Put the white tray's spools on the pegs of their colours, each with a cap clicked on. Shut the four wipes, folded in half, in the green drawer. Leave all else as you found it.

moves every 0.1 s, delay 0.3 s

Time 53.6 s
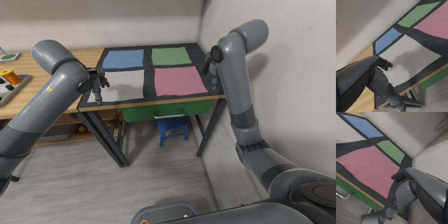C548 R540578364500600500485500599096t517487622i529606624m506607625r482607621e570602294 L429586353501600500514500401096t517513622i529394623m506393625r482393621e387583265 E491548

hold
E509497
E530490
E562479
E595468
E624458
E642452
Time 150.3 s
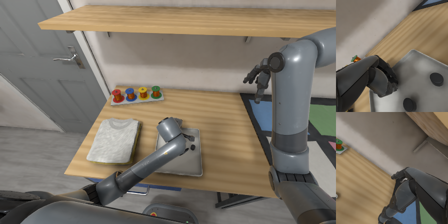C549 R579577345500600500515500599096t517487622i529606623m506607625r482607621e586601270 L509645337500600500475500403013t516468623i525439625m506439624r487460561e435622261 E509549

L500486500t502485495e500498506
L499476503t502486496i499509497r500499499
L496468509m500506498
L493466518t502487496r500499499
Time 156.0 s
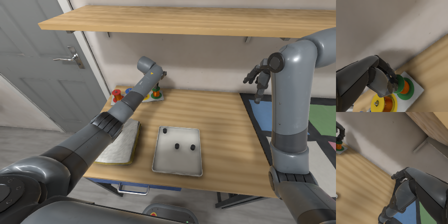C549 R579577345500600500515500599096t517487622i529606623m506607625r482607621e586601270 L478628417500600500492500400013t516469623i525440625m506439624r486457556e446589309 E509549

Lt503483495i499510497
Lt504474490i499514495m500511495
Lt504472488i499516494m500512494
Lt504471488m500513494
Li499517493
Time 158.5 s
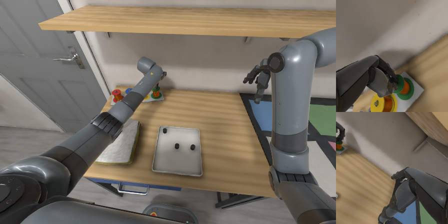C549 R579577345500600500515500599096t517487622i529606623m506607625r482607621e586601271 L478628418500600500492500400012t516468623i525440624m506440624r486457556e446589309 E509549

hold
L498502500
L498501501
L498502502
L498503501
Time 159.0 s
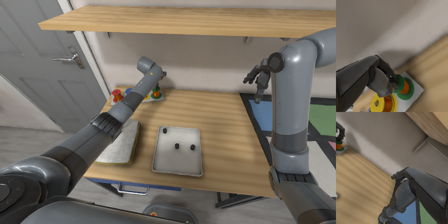C549 R579577345500600500515500599096t517487622i529606623m506607625r482607621e586601271 L478628417500600500491500400012t516468623i525440624m506440624r486457556e446589309 E509549

L498504501
L499504500
L499505500
hold
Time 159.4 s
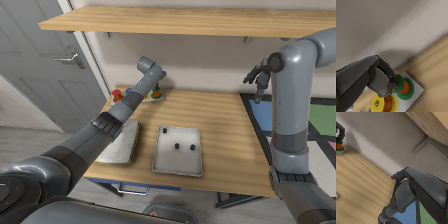C549 R579577345500600500515500599096t517487622i529606623m506607625r482607621e586601271 L478628418500600500492500400012t516468623i525440624m506440624r486457556e446589309 E509549

L499506500
hold
L499504502
hold
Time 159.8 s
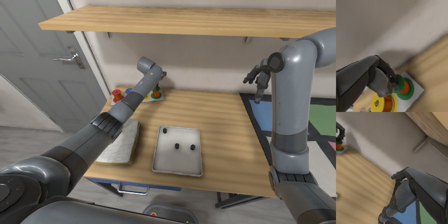C549 R579577345500600500515500599096t517487622i529606623m506607625r482607621e586601271 L478628418500600500492500400012t516468623i525440624m506440624r486457556e446589309 E509549

L500504502
L500503501
hold
hold
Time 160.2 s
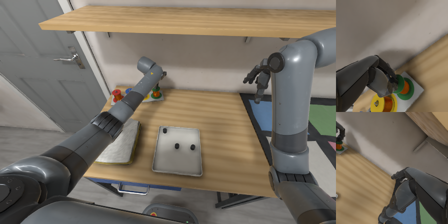C549 R579577345500600500515500599096t517487622i529606623m506607625r482607621e586601271 L478628418500600500492500400012t516469623i525440624m506440624r486457556e446588310 E509549

L499504500
L499505500
hold
L500505501
L501504500
L501503499
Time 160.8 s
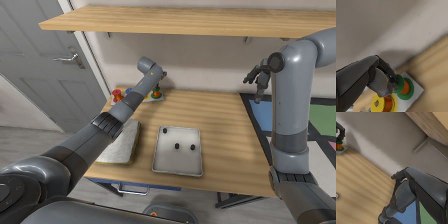C549 R579577345500600500515500599096t517487622i529606623m506607625r482607621e586601271 L478628418500600500492500400012t516469623i525440624m506440624r486457556e446589309 E509549

L501503499t506471488i499516494m500512495
L501502499
L500502498
L500501498
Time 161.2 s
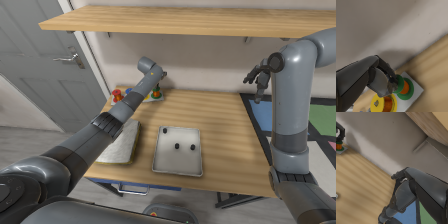C549 R579577345500600500515500599096t517487622i529606623m506607625r482607621e586601271 L478628417500600500492500400012t516468623i525440624m506440624r486457556e446589309 E509549

L500501498
L500502498
L500503498
L500504498
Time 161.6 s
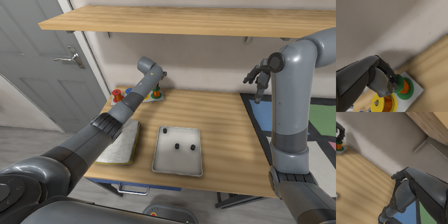C549 R579577345500600500515500599096t517487622i529606623m506607625r482607621e586601270 L478628417500600500492500400012t517468623i525440625m506439624r486457556e446589309 E509549

L500505499
hold
L500505499
L500506499
L500507499
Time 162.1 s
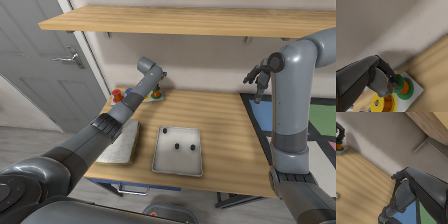C549 R579577345500600500515500599096t517487622i529606623m506607625r482607621e586601270 L478628417500600501492501400012t517468623i525440625m506439624r486457556e446589309 E509549

L500506499
L498505499
L497505499
L498504499
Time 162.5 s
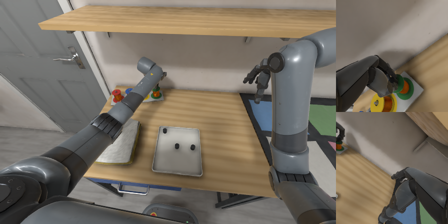C549 R579577345500600500515500599096t517487622i529606623m506607625r482607621e586601271 L478628417500600501492501400012t517468623i525440625m506439624r486457556e446589309 E509549

L497503500
hold
L496503500
L497502502
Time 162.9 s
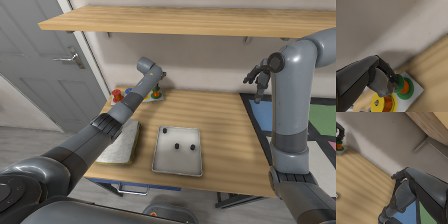C549 R579577345500600500515500599096t517487622i529606623m506607625r482607621e586601271 L478628417500600501491501400012t517468623i525439625m506439624r486457556e445589309 E509549

L497502502t503472488i499518493
L496502502
L498501502
L499502501
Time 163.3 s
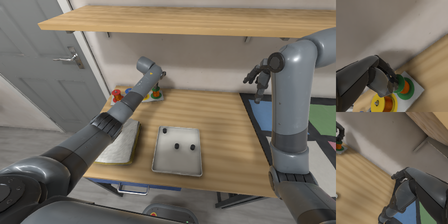C549 R579577345500600500515500599096t517487622i529606623m506607625r482607621e586601271 L477628417500600500491500400012t518468623i525440625m506440624r486457556e446589309 E509549

L499503500
L499504500
hold
L498505501
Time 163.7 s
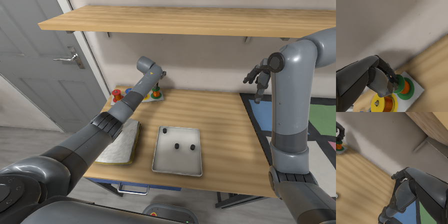C549 R579577345500600500515500599096t517487622i529606623m506607625r482607621e586601271 L477628418500600500492500400012t517468623i525440625m506440624r486457556e446589309 E509549

L498505502
L498503503
L499503501
L499504500
L499505500
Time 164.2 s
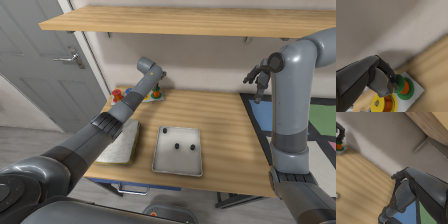C549 R579577345500600500515500599096t517487622i529606623m506607625r482607621e586601271 L478628418500600500492500400012t517468623i525440625m506440624r486457556e446589309 E509549

L499505500
L499506500
L499505501
L501504502
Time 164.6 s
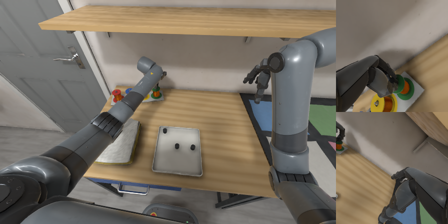C549 R579577345500600500515500599096t517487622i529606623m506607625r482607621e586601271 L478628418500600500492500400012t517469623i525440625m506440624r486457556e446589309 E509549

hold
L500503503
L501502501
L501503500i499515494
